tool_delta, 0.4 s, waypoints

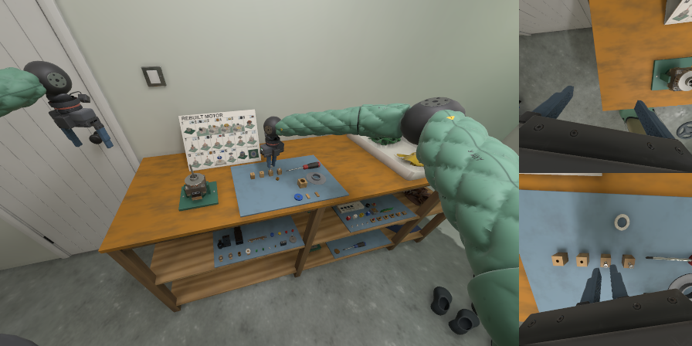R 62 529 725, 0 100 0, 87 0 49, 17. L -600 312 553, 0 100 0, 100 0 -7, 110. Camera 1461, 0 63 78, 100 0 0

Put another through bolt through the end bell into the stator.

R502500522500500500500 L500500500500500500500
